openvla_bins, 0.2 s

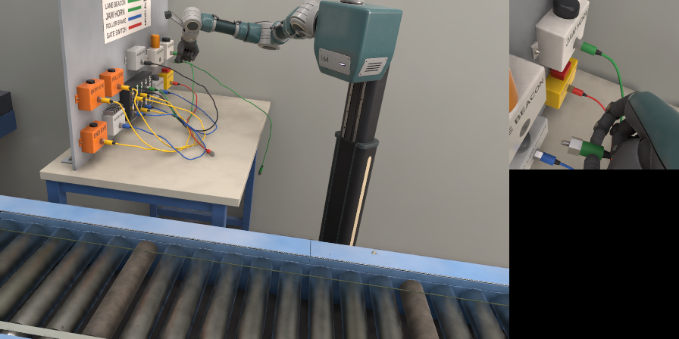R -317 -438 1876, -43 85 31, 16 -26 95, 3, tips 17 34 107, 20 57 108, 6 46 62, -10 44 55, -23 43 50. Base. Camera 1486, 9 -90 -43

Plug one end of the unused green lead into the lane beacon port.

128 128 128 128 128 128 0 128 128 128 128 128 128 128 128 128 128 128 128 128 128 128 128 128 128
